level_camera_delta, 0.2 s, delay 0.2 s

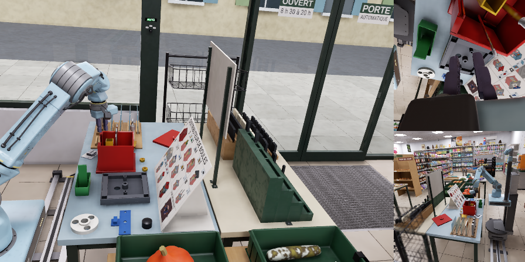R -341 618 1286, 7 100 -5, 68 -1 74, 18. Base. Camera 1625, 4 42 91, 100 -9 0

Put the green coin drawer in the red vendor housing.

R489512470507561503499 B500500500
